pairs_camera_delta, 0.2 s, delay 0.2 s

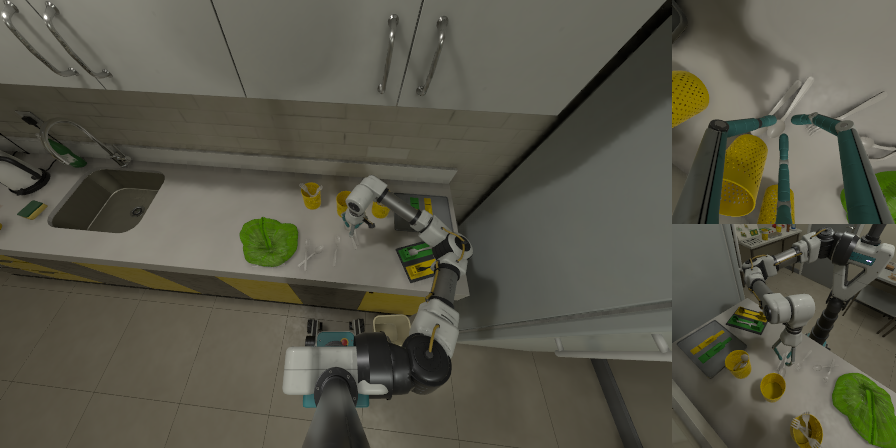R 74 21 1056, -3 37 93, -94 31 -15, 26, tips 0 -20 200, 17 9 199, -17 9 200. Base. Camera 1004, 0 -48 -88

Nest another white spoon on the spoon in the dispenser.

position x=-10 y=+7 z=+14 rotation rx=-6.6 ry=+2.5 rz=+1.5 grip=+1 thumb thumb_x=+0 thumb_y=+0 thumb_z=-1 index index_x=+0 index_y=+0 index_z=+0 middle middle_x=+0 middle_y=+0 middle_z=+0 | base forward=+0 left=+0 turn_left=+0.0
